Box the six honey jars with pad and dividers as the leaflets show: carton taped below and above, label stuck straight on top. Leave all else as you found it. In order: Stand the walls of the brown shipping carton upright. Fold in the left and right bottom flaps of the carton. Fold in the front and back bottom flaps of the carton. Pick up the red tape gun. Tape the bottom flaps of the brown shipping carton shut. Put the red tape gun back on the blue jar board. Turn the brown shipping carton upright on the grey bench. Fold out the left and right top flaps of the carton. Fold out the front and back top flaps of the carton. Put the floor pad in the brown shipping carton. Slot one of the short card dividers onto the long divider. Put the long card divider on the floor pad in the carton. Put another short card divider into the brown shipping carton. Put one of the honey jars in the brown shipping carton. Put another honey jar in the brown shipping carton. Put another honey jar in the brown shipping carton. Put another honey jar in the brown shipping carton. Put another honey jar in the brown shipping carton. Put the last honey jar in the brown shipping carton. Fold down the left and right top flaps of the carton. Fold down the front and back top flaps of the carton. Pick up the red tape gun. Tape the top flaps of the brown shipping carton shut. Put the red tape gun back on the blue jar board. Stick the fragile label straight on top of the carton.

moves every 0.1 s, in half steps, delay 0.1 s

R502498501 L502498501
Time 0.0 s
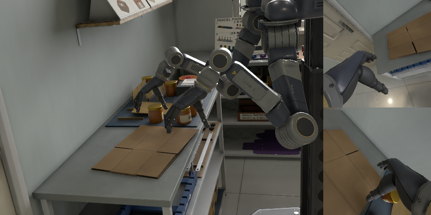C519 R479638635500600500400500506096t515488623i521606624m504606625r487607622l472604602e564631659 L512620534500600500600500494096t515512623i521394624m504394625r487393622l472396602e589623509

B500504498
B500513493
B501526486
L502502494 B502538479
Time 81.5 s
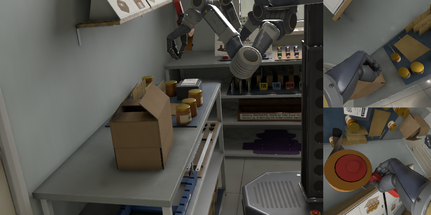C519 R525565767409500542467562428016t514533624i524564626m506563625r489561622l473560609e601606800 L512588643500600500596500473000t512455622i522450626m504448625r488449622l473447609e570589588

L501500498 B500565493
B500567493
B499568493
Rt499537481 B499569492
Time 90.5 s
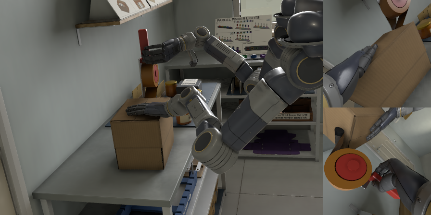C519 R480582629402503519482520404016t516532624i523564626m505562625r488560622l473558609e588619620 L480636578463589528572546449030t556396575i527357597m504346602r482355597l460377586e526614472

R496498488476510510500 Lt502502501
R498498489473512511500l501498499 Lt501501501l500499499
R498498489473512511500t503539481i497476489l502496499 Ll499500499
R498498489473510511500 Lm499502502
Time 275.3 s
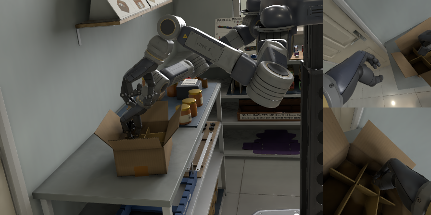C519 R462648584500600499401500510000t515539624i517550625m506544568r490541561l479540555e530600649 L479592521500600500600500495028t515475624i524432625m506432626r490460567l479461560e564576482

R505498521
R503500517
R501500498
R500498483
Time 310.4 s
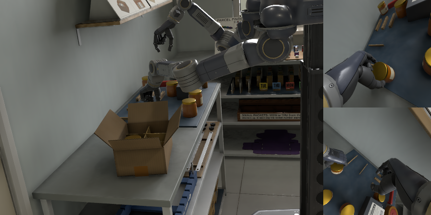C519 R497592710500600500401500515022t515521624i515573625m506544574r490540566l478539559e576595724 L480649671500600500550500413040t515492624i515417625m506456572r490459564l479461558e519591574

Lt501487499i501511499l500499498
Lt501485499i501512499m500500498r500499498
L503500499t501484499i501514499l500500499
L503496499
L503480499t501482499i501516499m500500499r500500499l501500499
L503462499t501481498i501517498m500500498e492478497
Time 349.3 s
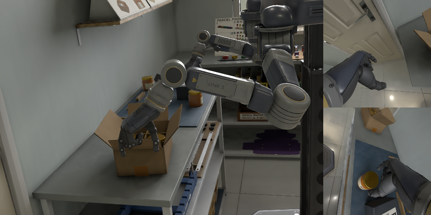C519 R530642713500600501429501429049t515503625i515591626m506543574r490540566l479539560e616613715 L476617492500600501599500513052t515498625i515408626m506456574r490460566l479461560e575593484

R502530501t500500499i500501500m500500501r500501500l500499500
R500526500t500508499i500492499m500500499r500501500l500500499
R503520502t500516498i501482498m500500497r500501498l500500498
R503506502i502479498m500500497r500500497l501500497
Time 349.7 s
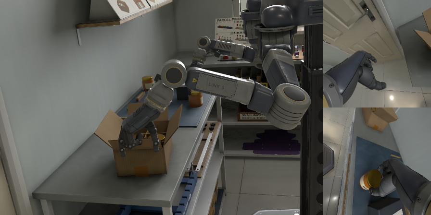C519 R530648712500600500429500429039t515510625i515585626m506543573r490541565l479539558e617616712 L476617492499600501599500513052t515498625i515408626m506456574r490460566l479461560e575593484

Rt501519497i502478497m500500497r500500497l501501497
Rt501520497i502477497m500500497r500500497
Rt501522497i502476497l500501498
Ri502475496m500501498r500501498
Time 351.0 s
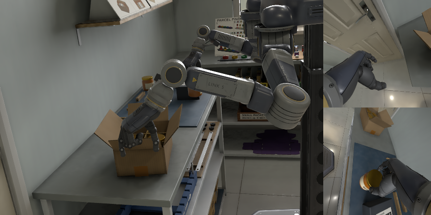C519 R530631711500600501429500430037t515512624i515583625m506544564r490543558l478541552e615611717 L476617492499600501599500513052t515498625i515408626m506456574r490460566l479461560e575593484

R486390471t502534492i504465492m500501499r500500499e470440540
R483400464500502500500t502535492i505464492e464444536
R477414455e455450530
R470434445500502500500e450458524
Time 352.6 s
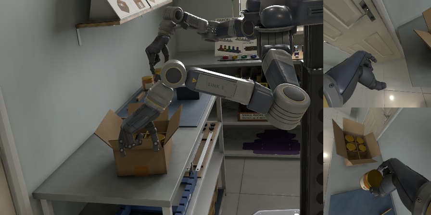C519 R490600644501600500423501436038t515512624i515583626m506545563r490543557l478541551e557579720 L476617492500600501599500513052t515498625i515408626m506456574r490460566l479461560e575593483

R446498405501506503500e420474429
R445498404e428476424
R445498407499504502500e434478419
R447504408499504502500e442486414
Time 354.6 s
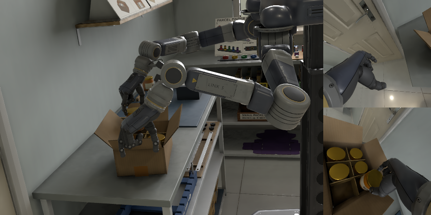C519 R464626601500600500419500442038t515512624i514583625m506545563r490543556l478542550e528582683 L476617492500600501599500513052t515498625i515408626m506456574r490460566l479461560e575593483

R505504503
R503506502
R502506501
R502506501
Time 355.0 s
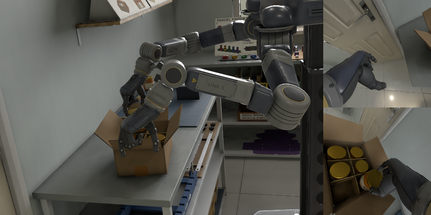C519 R465628602500600500419500442038t515512624i514583625m506545563r490543556l478542550e528583684 L476617492500600501599500513052t515498625i515408626m506456574r490460566l479461560e575593483

R503504502
R503504502
R503504502
R503502502
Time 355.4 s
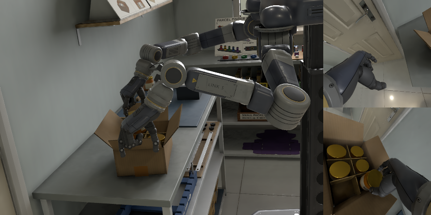C519 R465630602500600500419500441038t515512624i514583625m506545563r490543556l478542550e529584684 L476617492500600501599500513052t515498625i515408626m506456574r490460566l479461560e575593483

hold
hold
R502518501
R500538500
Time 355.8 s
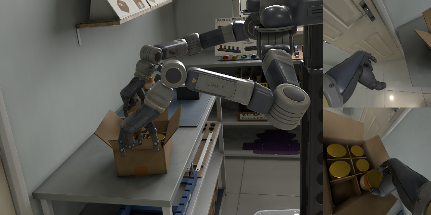C519 R465631602500600500419500442038t515512624i514583625m506545563r490543556l478542550e529585684 L476617492500600501599500513052t515498625i515408626m506456574r490460566l479461560e575593483

R499546502e501518491
R499544502e501516491
R502536501e505518496
R503530502e503516495
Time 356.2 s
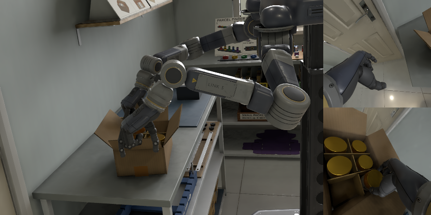C519 R464642602500600500419500441038t515512624i514583625m506545563r490543556l478542550e530589683 L476617492500600501599500513052t515498625i515408626m506456574r490460566l479461560e575593483

R501522503e502512494
R502516501e502510494
R504508501e499504494
hold
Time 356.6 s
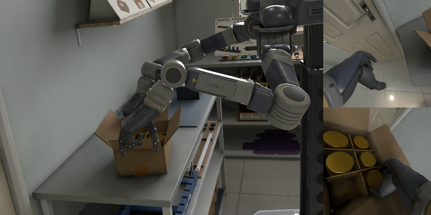C519 R464647602500600500419500441038t515512624i514583625m506545563r490543556l478542550e530592682 L476617492500600501599500513052t515498625i515408626m506456574r490460566l479461560e575593484

hold
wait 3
R501498503t500518498i502481498
Rt500501500i500499500
R503496502t500499500i500502500
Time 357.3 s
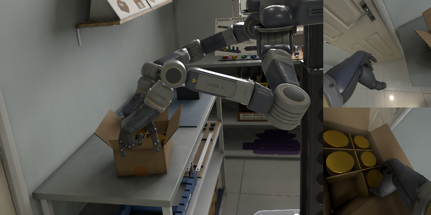C519 R464647602500600500419500442038t515511624i514583625m506545563r490543556l478542550e530593682 L476617492500600501599500513052t515498625i515408626m506456574r490460566l479461560e575593484

Rt500498500i500503500
Rt500497500i500503500
Rt499492499i500505500m500499503r500499502l500499501
Ri501503500m500499506r500498506l501497503
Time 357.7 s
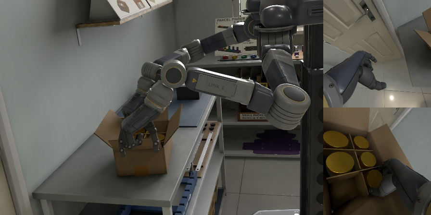C519 R464647601500600500419500442042t515509625i514587625m506545563r490543556l478542550e530592682 L476617492500600501599500513052t515498625i515408626m506456574r490460566l479461560e575593484

Ri501499500m500498507r500499504l501499504
R502492504m500500506r500497504l501499506
R504474505t498496500m500500505r500498504
R504448505t498496500i500501500l501499504
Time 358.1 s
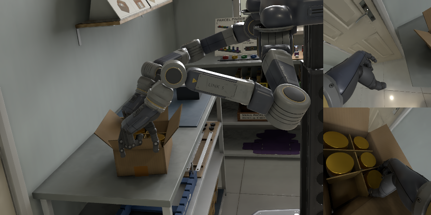C519 R464646601500600500419500442046t516505624i515588625m506543571r490541561l478540555e530592682 L476617491500600501599500513052t515498625i515408626m506456574r490460566l479461560e575593483

R502424504t498496500r500500502l500500502
R502406501t499496500i501504500m500500501r500500502e486452500
R503394499t500499500l500500501e486442500
R503414499t501501500i500502500e489454498
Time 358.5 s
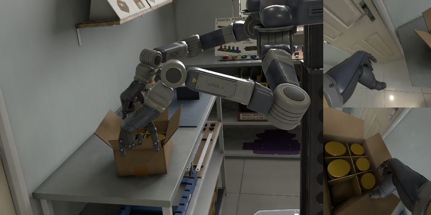C519 R464631602500600500419500442051t514500624i515590625m506544574r490540565l478539559e529585683 L476617492500600501599500513052t515498625i515408626m506456574r490460566l479461560e575593484

R503458499r500501501
hold
hold
hold
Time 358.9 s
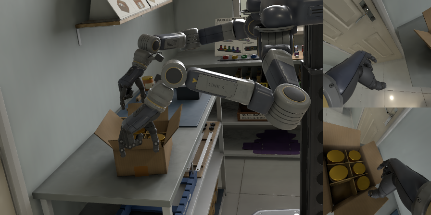C519 R464619602500600500419500442051t515501624i515592625m506544574r490540566l478539560e527579683 L476617492500600501599500513052t515498625i515408626m506456574r490460566l479461560e575593484

hold
R503460502
R503426502
R504446501
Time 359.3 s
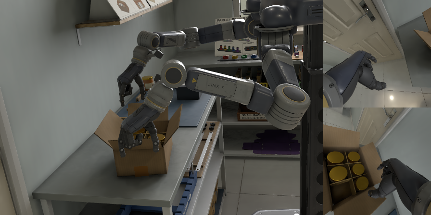C519 R464614602500600500419500442051t515501624i515592625m506544574r490540566l478539560e527577683 L476617492500600501599500513052t515498625i515408626m506456574r490460566l479461560e575593484

R502482501
hold
hold
R503500502
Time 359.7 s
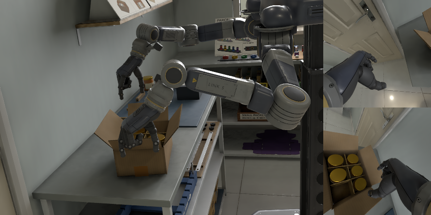C519 R464609602500600500419500441051t515501624i515592625m506544574r490540566l478539560e526574682 L476617492500600501599500513052t515498625i515408626m506456574r490460566l479461560e575593484

hold
B499498501
B498494503
B495487505
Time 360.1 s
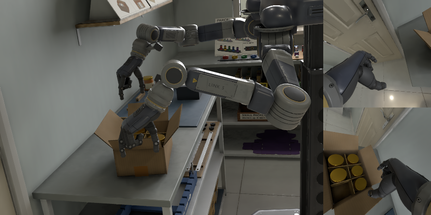C519 R464610602500600500419500441051t515501624i515592625m506544574r490540566l478539560e526574683 L476618492500600501599500513052t515498625i515408626m506456574r490460566l479461560e575593484

B492480508
B489473511
B487467513
B485461515
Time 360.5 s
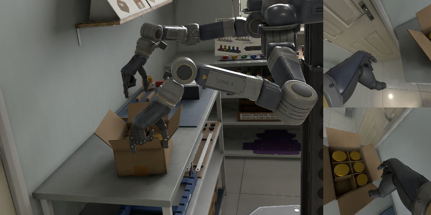C519 R469610607500600500421500439051t515501624i515592625m506544574r490540566l478539560e529574689 L484617498500600501599500516052t515498625i515408626m506456574r490460566l479461560e582593491

B483456517
B481451520
B480446522
B479442523
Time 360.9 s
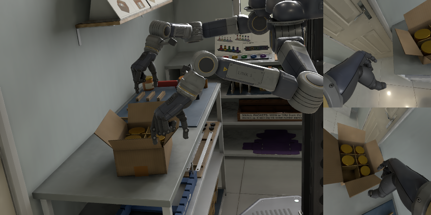C519 R479610619500600500424500435051t515501624i515592625m506544574r490540566l478539560e533574703 L500617510500600501598500521052t515498625i515408626m506456574r490460566l479461560e597593508

B477440523
B476437525
B476435526
B476435526
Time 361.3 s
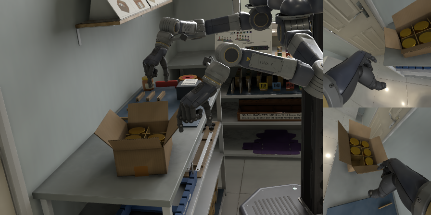C519 R490610635500600500429500429051t515501624i515592625m506544574r490540566l478539560e538574723 L520617528499600501596500529052t515498625i515408626m506456574r490460566l479461560e616593533

B475435526
B475435526
B476436525
B477438524
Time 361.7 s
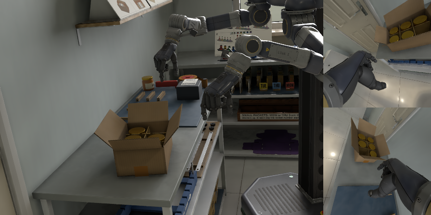C519 R502610653500600500435500424051t515501624i515592625m506544574r490540566l478539560e542574744 L539617550499600501593500536052t515498625i515408626m506456574r490460566l479461560e635593562

B478441523
B479445522
B481449521
B482454519
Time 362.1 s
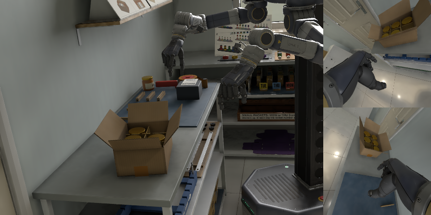C519 R510610671500600500441500419051t515501624i515592625m506544574r490540566l478539560e544574764 L555617570499600500590501543052t515498625i515408626m506456574r490460566l479461560e650593589

B484459516
B486464514
B489470512
B491477509
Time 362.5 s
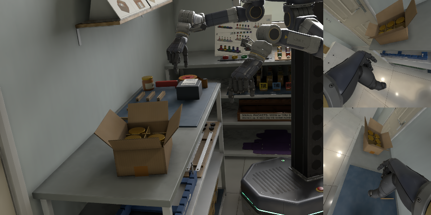C519 R515609683500600500445500417051t515501624i515592625m506544574r490540566l478539560e545574778 L565617584499600500588501547052t515498625i515408626m506456574r490460566l479461560e660593609

B493484506
B496491504
hold
hold
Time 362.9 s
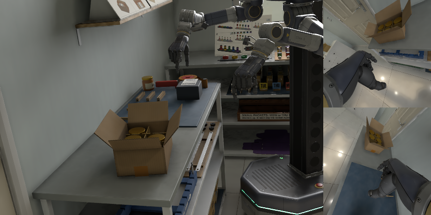C519 R517609687500600500446500416051t515501624i515592625m506544574r490540566l478539560e545574784 L568617589499600500587501549052t515498625i515408626m506456574r490460566l479461560e663593618

hold
hold
hold
hold
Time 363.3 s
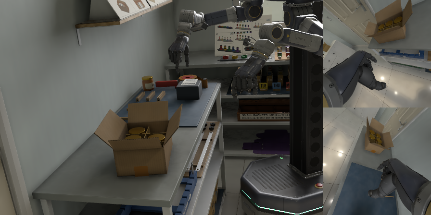C519 R517610686500600500446500416051t515501624i515592625m506544574r490540566l478539560e544574784 L568617588499600501587500549052t515498625i515408626m506456574r490460566l479461560e663593618

hold
hold
R482510548500506500500i500501500
R463520593500510500500
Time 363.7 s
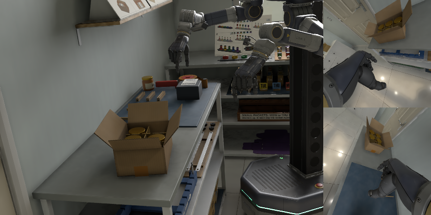C519 R516610687500600500446500416051t515501624i515592625m506544574r490540566l478539560e545574785 L568617588499600500587500549052t515498625i515408626m506456574r490460566l479461560e663593618

R455522612500512500500e509522589
R456522610500512500500t500499500e514518582
R457524609500512500500e519520578
R457524606500514500500i500501500e524522575
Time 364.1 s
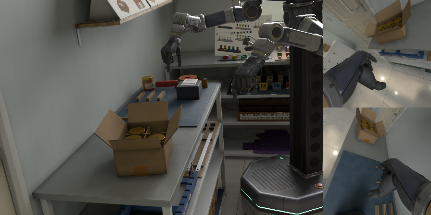C519 R506615711500600500438500421052t515501624i515593625m506544574r490540566l478539560e547579803 L568617589499600500587500549052t515498625i515408626m506456574r490460566l479461560e663593618

R457524606500514500500e527520570
R455524608500512500500t500499500e527518560
R457524609501512498500e529518554
R458522607501512498500i500501500e529518546
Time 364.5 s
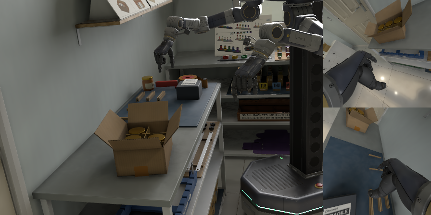C519 R496621735500600500431500428053t515500624i515593625m506544574r490540566l478539560e553584819 L568617589499600500587500549052t515498625i515408626m506456574r490460566l479461560e663593618

R457522606500512500500e528516541
R457524606500512500500t500499500e529514539
R455522608500512500500e526512532
R457522606502514501500e524512526
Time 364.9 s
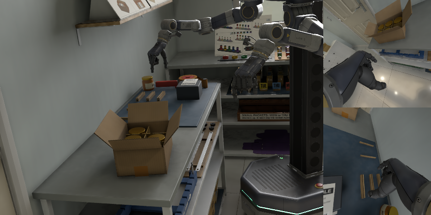C519 R486626758500600500424500435055t515499624i515594625m506544574r490540566l478539560e560588829 L568617589499600500587500549052t515498625i515408626m506456574r490460566l479461560e663593618

R457524606502514501500e520510521
R457524606500512500500i500501500e516508516
R457522606500512500500e510506510
R457522606500512500500t500499500e505502503
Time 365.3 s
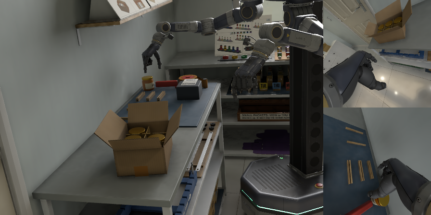C519 R476631782501600500418500442055t515499624i515595625m506544574r490540566l478539560e564590834 L568617589499600500587500549052t515498625i515408626m506456574r490460566l479461560e663593618

R457522606500514500500e499500497
R459522598502512501500e496498492
R477514559501506503500e495498494
R494502520
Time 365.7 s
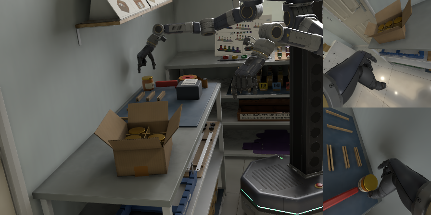C519 R467637804501600500413500450057t515498624i515595625m506544574r490540566l478539560e564590834 L568617589499600500587500549052t515498625i515408626m506456574r490460566l479461560e663593618

hold
hold
hold
hold
R501500498
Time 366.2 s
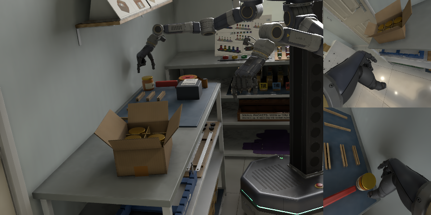C519 R467637805500600500413500450057t515498624i515595625m506544574r490540566l478539560e564590834 L568617589499600500587500549052t515498625i515408626m506456574r490460566l479461560e663593618

R502500497
hold
hold
hold
R503520499500502500500t500504501i500498501
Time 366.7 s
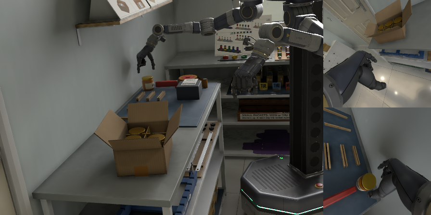C519 R467637804500600500413500450057t515498624i515595625m506544574r490540566l478539560e564590834 L568617589499600500587500549052t515498625i515408626m506456574r490460566l479461560e663593618

R501540498t501512501i501490501m500500498r500500498l500500498
R501542498t500504500i500496500m499500500r500499500l501500500
R503534499t500502499m500500501
R502528501t499500499i500500499m500500501r500500501l500500501
